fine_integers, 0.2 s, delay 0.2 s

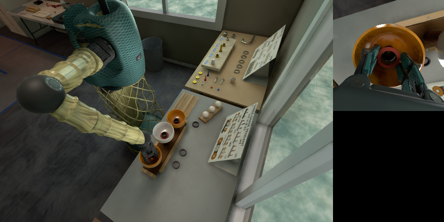R 482 -477 160, 1 -1 -100, 57 82 0, 54. Base. Camera 828 -752 1144, -33 51 -80, 90 43 -10
48242,-47652,15980,9331,29877,-34,5400,0,0,0

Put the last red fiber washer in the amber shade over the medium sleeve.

48121,-47569,15592,9331,29878,-36,4446,-4,3,0
